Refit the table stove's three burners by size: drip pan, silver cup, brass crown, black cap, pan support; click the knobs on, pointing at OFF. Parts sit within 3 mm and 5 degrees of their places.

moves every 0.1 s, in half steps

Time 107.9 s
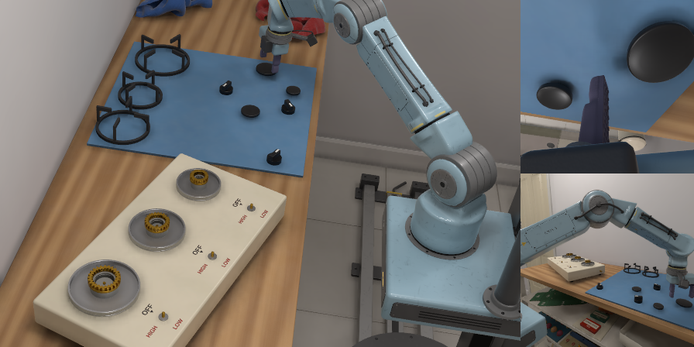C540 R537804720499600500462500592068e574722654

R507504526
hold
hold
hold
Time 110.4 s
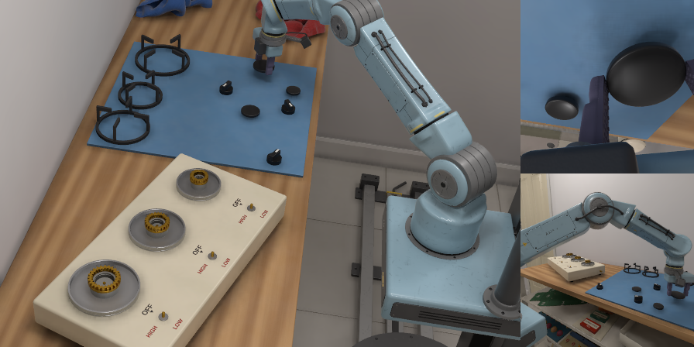C540 R531803714499600500461500592058e571720650

R463472402
R461476401500498500500e480452430
R459478400500496500500
R459480398
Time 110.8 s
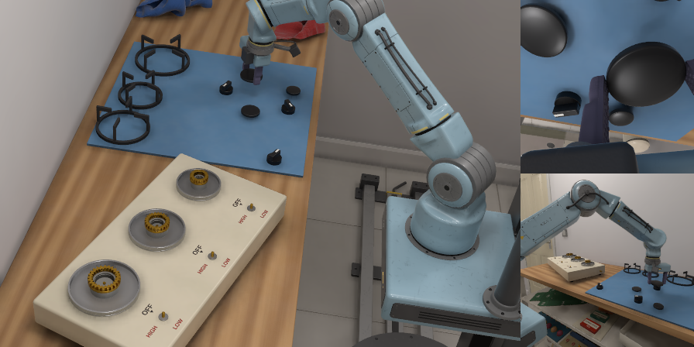C540 R522797692499600500459500591058e567709635

R461480401500498500500
R459482400500498500500
R459482400500496500500
R460482399
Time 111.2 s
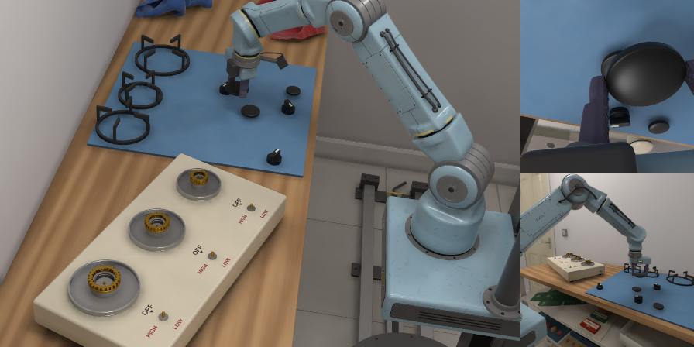C540 R513793671499600500457499590058e565701622

R460482399500496500500
R459482398500496500500
R460482399
R462482400500496500500
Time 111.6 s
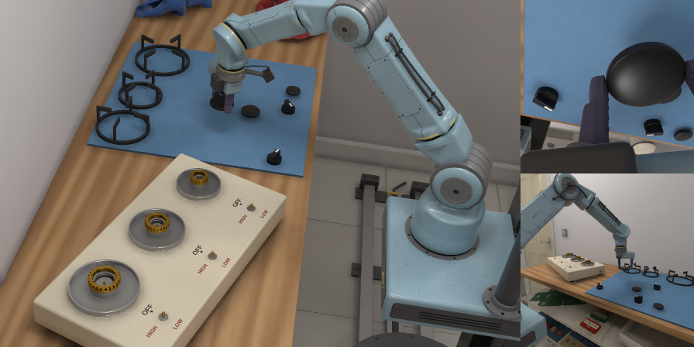C540 R504790648499600500455499589058e564697609

R462484400e487492442
R459486400498496499500e487496442
R457484396
R460484399500496500500
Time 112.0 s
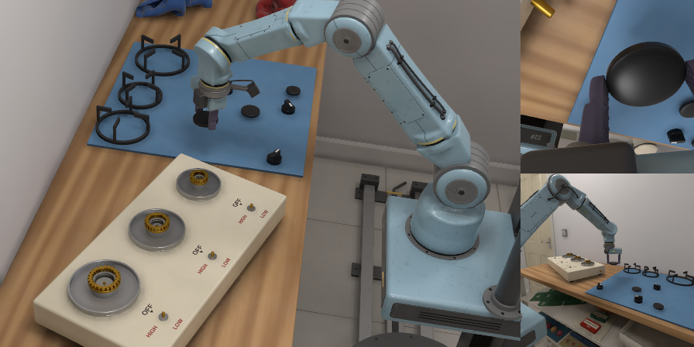C540 R496786627499600500453500588058e561696597

R459486400
R459486400500496500500
R460486399
R460486396499496502500
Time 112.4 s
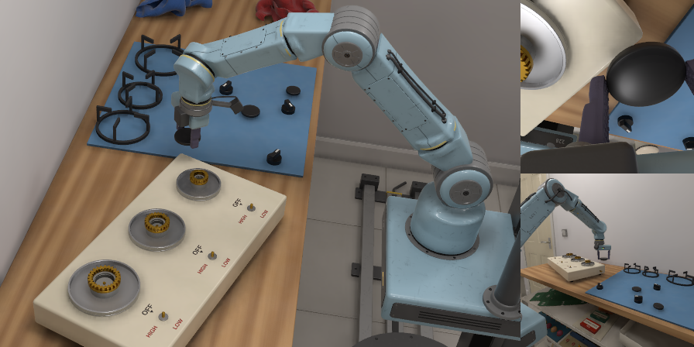C540 R487783605500600500450500587058e559697586

R460488399
R460488399500498500500
R460488399500496500500
R459488400
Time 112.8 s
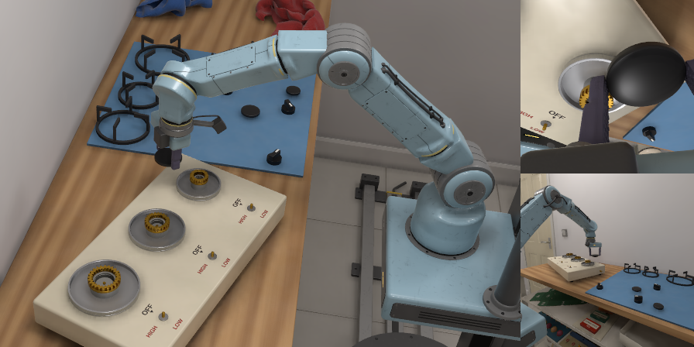C540 R478781582499600500448500585058e555702576

R461488401500498500500
R460490399500498500500
R459492398
R460492399500498500500
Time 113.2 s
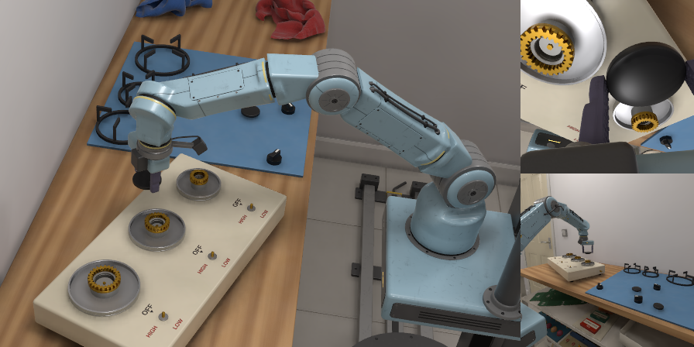C540 R469779561499600500447500585058e549710566

R463494405500496500500
R472496425
R480498449
R488498474
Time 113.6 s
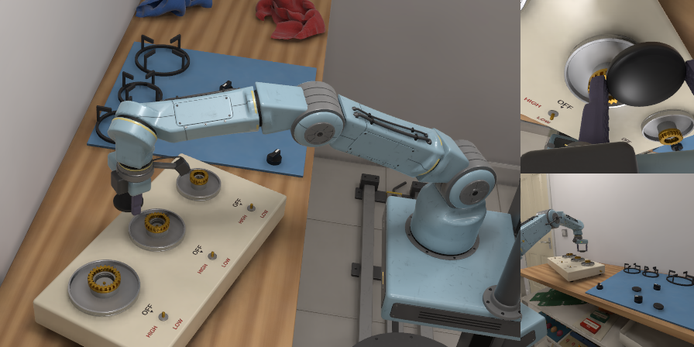C540 R462778544499600500446500584058e543723559

R495500492
hold
hold
B500501500
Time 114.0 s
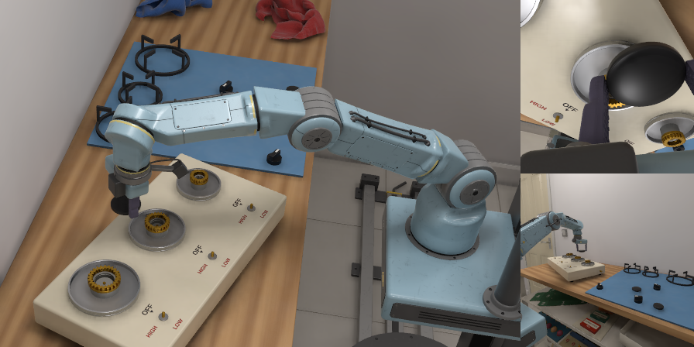C540 R462778543499600500446500584058e542724558

B500509500
B500522500
B500537501
B500547501
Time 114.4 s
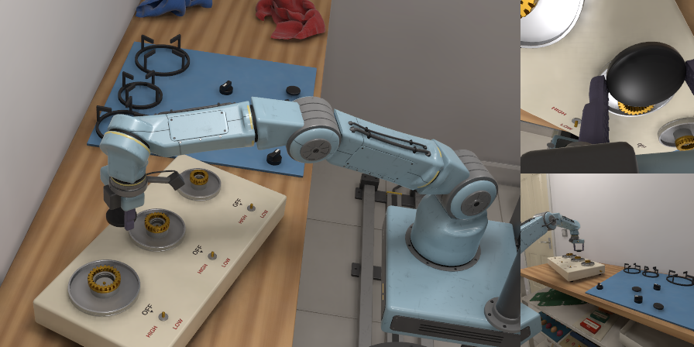C540 R461778531499600500445500584058e541724550

B500553501
B500554500
B500550500
B500542501
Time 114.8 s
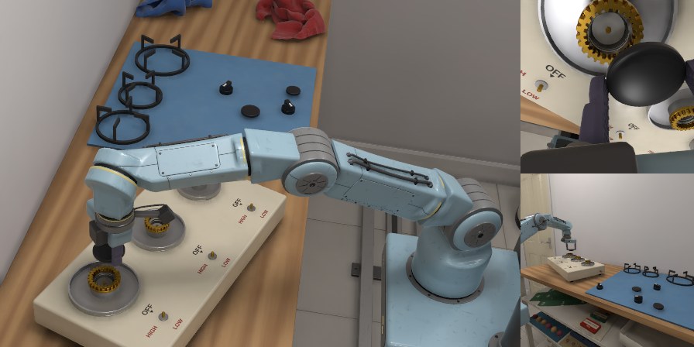C540 R458778508499600500445500584058e539724527

B500529501
B500514500
hold
hold
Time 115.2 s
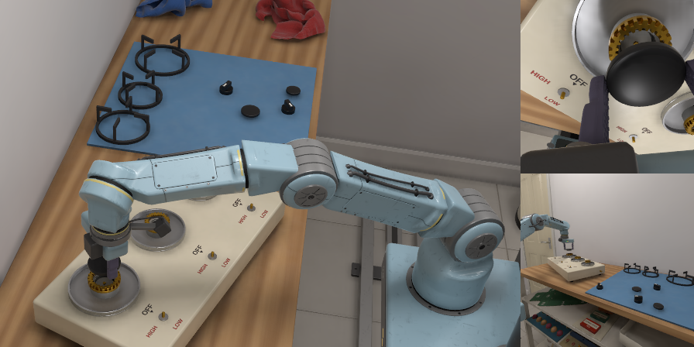C540 R457778503499600500445500584058e538724518

hold
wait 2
R500502500
R498508499
R498514499
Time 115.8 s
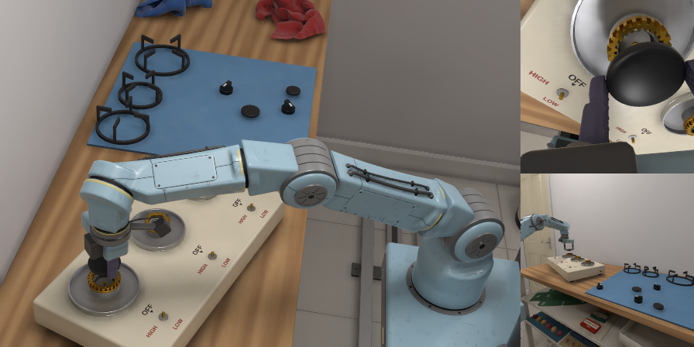C540 R457779503499600500445500584058e538725519

R500516500
hold
R500502500
hold
hold
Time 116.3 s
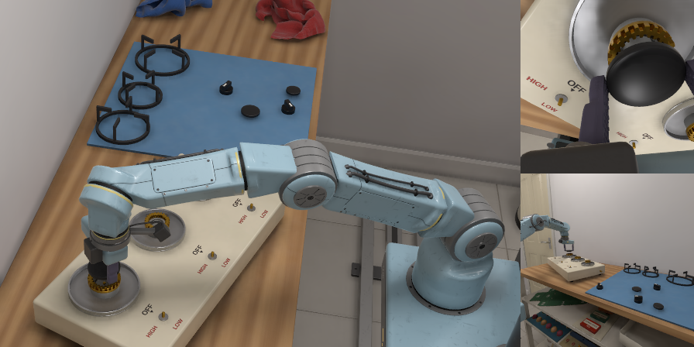C540 R457781503499600500445500584058e537725519

hold
hold
R502500501
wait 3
R499506502
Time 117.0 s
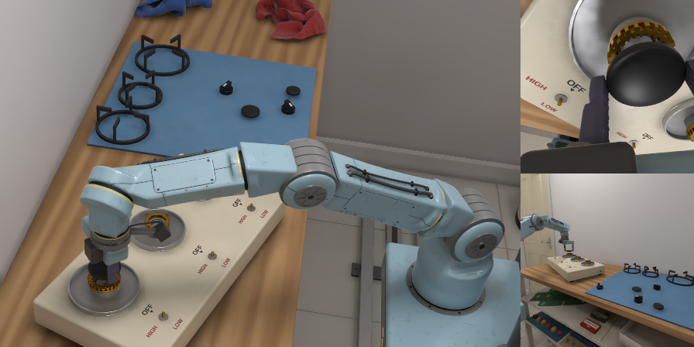C540 R457781503499600500445500584058e538724519

R499516502
R499522502
R499520502
R502516501
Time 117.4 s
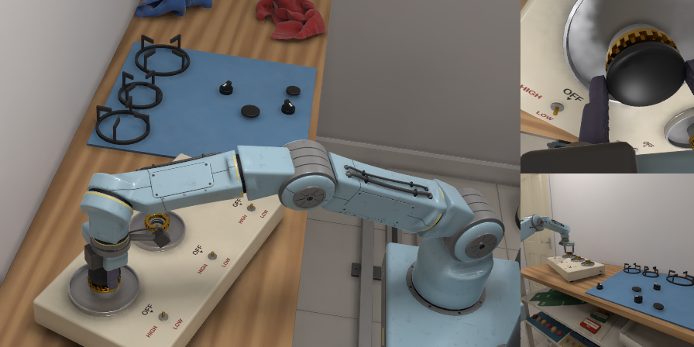C540 R457786504499600500445500584058e537725519

R500512500
hold
hold
hold
R500500500500500500510
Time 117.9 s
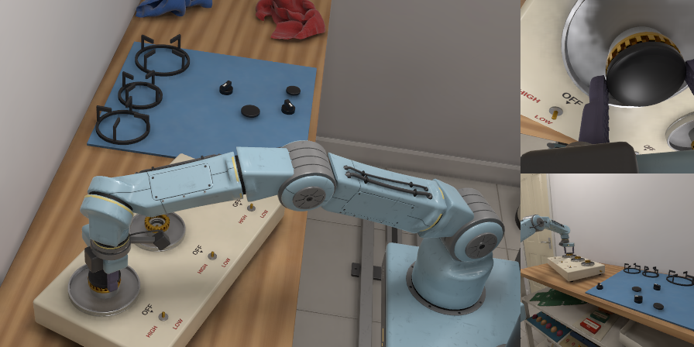C540 R457787503499600500445500584058e537726519

hold
R500500500500500500508
hold
hold
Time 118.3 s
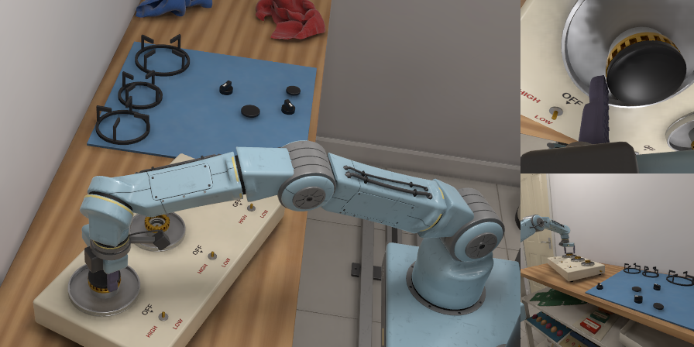C540 R457787503499600500445500584067e537726519

R502496497
R505490496
R504476498
R504466505
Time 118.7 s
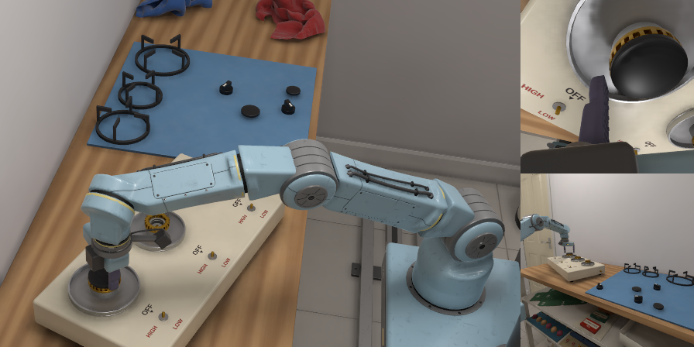C540 R458784503499600500445500584067e538724518

R511468531500502500500
R522474562500504500491
R530482586500506500500
R535490594500508500500
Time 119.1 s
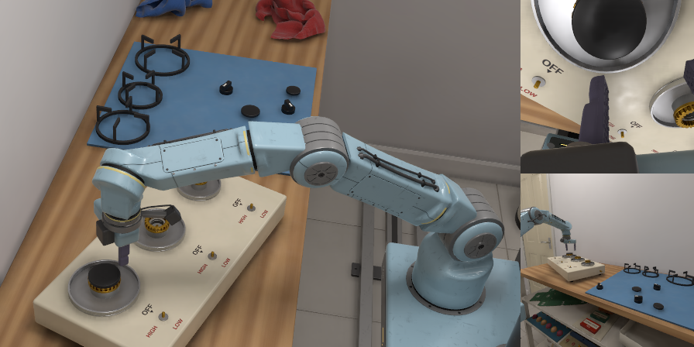C540 R462778515499600500448500585058e542714524

R538496600500510500500
R538498600500510500500
R536500599500510500500
R536500596500512500500
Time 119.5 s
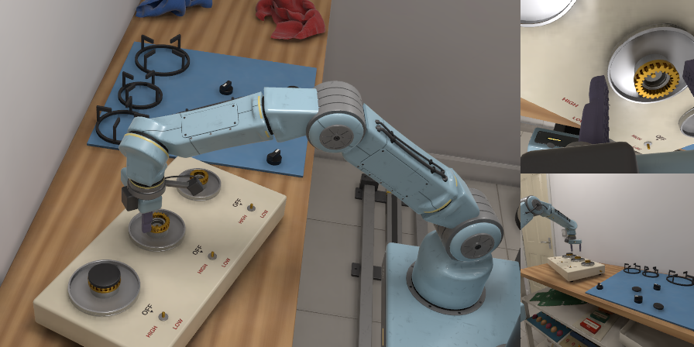C540 R470778536499600499454500589058e549703534

R537502602501512498500
R538502600501512498500
R538504600500514500500
R537504602500514500500
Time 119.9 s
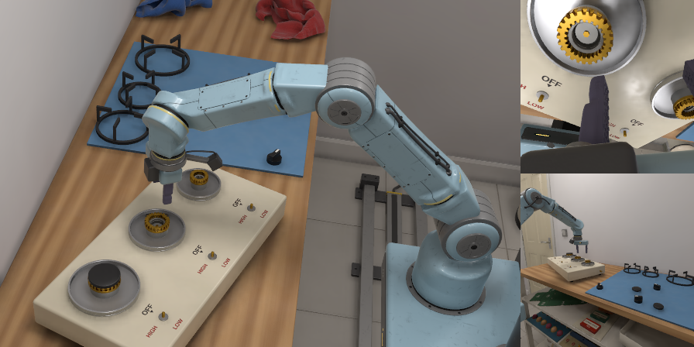C540 R479779558499600499463500593058e554697544

R537504602500512500500e515488536
R536506596500512500500e512490534
R538506600502514501500
R537506602501514498500
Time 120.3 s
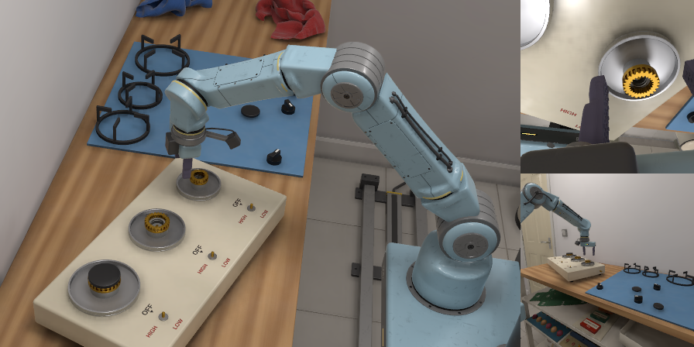C540 R487780579499600500473500596058e557695553

R537508602501514498500
R536510599500514500500
R538510600500512500500
R538510600500512500500
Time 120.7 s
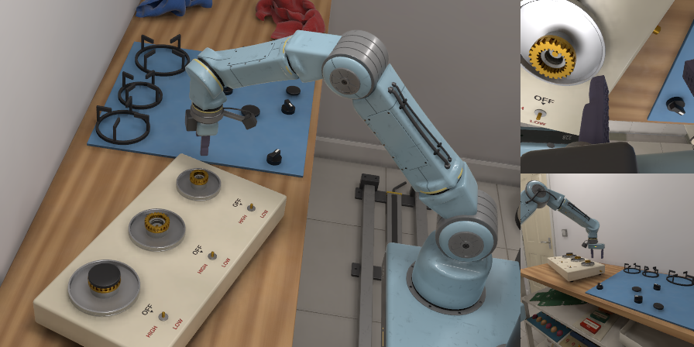C540 R495782601499600500482500598058e559695563

R536512599500514500500
R536512599500514500500
R538514600500514500500
R536514596500512500500
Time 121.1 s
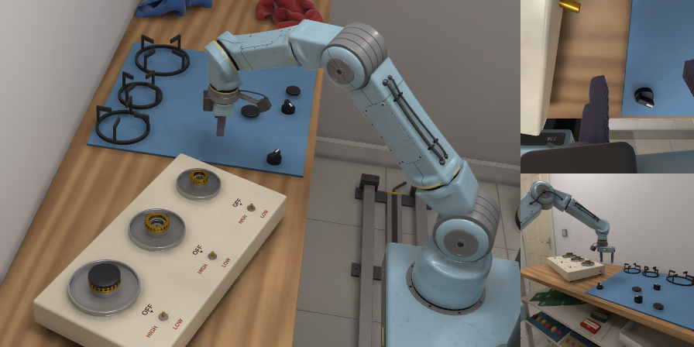C540 R503784623499600499492501600058e560698575

R537516598500512500500
R536520596500512500500
R536520599502512501500
R536524599502512501500
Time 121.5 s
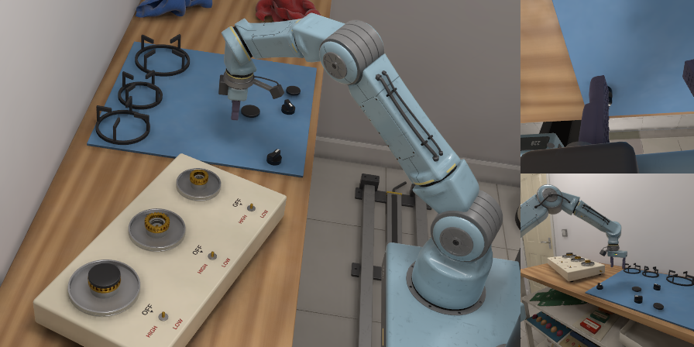C540 R511788644499600500502500600058e560704587

R535528594500510500500e499544557
R537532595500510500500
R532540587500510500500
R529546578500508500500
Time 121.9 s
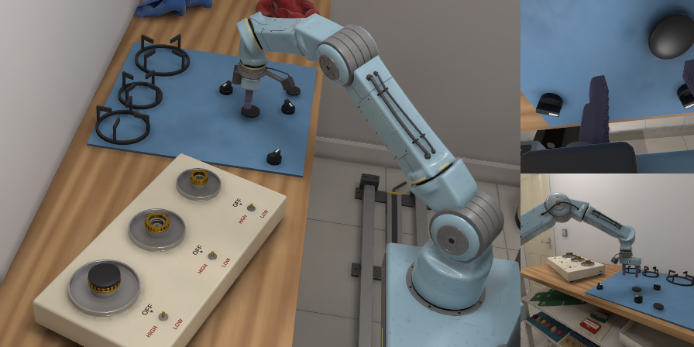C540 R519795664499600499509501600058e561715601

R519548555500506500500
R509540530
R504524512
hold
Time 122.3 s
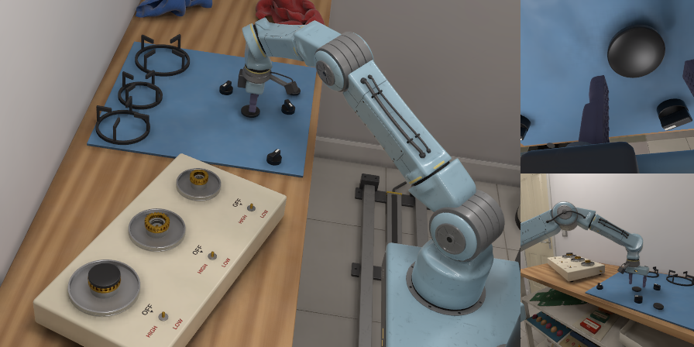C540 R522804673499600499512501599058e561722608

hold
hold
hold
R494508498
R488516497
